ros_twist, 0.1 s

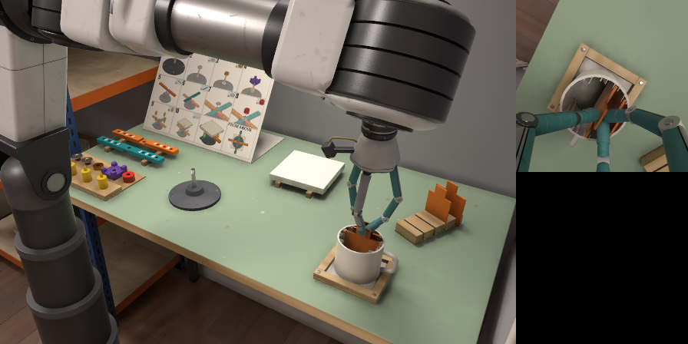R 371 -468 106, 2 1 -100, 100 6 2, 4, tips 0 -9 199, 6 5 200, -6 5 199. Base. Camera -327 -722 651, 70 51 -51, 59 -81 0

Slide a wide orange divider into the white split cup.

twist: {linear: {x: 0.000, y: 0.000, z: 0.000}, angular: {x: 0.00, y: 0.00, z: 0.00}}
gripper: {position: 0.012}
thumb: {thumb_x: 0.000, thumb_y: -0.010, thumb_z: 0.004}
index: {index_x: 0.011, index_y: 0.006, index_z: -0.001}
middle: {middle_x: -0.011, middle_y: 0.006, middle_z: -0.001}
cmd_vel: {linear: {x: 0.000, y: 0.000}, angular: {z: 0.00}}
